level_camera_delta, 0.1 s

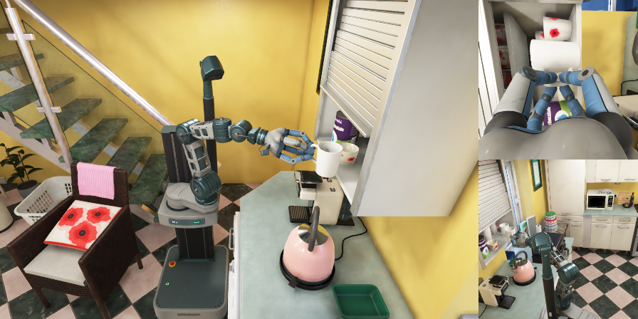R 244 461 817, 91 12 -39, 20 70 69, 14, tips 0 -16 156, 16 0 156, 0 17 156, -16 0 157. Camera 1862, 0 52 86, 100 0 0

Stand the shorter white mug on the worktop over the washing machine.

R447502500500500500486t500519489i469500480m500470480r532500479
